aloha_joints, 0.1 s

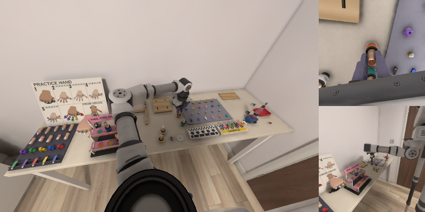R joints -19 94 98 92 86 82 89, 732 -246 61, 0 0 -100, 33 -95 0, 17. Torso joints 633. Base. Head -10 45. Camera 250 -14 627, 70 -12 -71, -17 -98 0
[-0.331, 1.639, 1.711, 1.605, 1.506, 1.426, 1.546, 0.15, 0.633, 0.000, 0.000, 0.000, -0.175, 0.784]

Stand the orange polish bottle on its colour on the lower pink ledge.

[-0.341, 1.664, 1.688, 1.616, 1.483, 1.448, 1.546, 0.09, 0.633, 0.000, 0.000, 0.000, -0.175, 0.784]
